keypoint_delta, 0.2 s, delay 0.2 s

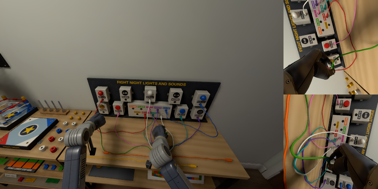R 140 536 387, 67 58 46, -55 -3 84, 2, tips 13 35 125, 16 59 126, 7 45 64, -11 42 57, -22 41 52. L -288 485 437, -60 55 58, -72 -4 -70, 2, tips 14 -35 124, 17 -58 125, 6 -45 65, -10 -42 57, -22 -41 52. Base. Camera 627, 0 54 84, 100 0 0

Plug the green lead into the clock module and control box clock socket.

R443480489463501548460502533t501507498i501492497m500499501r500500500l500500500 L556470511539501537538502523t502493499i501507498m500500500r500500499l501501500
